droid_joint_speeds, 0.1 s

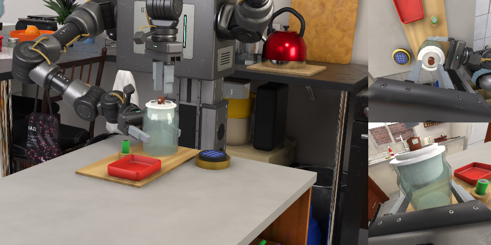R joints 71 8 -116 102 24 -24 -111, 473 192 935, 34 92 -17, 94 -35 0, 93. L joints 127 26 -117 115 -68 26 148, 472 192 1062, 0 1 -100, -48 -88 0, 38. Torso joints 722. Camera 1824 940 1363, -86 -44 -25, -46 89 3

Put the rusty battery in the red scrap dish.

[0.00, 0.01, 0.00, 0.02, 0.01, 0.00, -0.02, 0.25, -0.14, -0.03, -0.01, 0.04, 0.04, -0.16, 0.07, 0.66, 0.000]
